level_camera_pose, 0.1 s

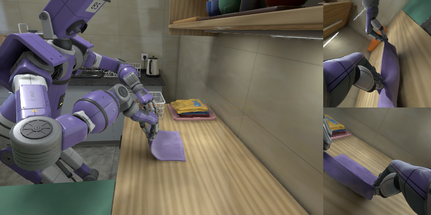R -36 403 671, 7 99 11, 99 -8 14, 0, tips 15 43 125, 22 53 126, 3 48 125, -12 47 122. L -39 406 873, 42 91 -6, -43 26 86, 0, tips 17 -38 125, 22 -52 126, 8 -52 126, -13 -47 122. Base. Camera 528, 1 38 92, 100 -4 0
R491601418507599511599492514000t500500500i500500500m500500500r500500500 L490602468542591494457526586000t500500500i500500500m500500500r500500500 B500500500

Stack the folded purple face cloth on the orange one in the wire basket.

R494601418503599510599495514000t506541475i496473486m502489494 L493602468538592493458524587000t504456474i496528486m496513492
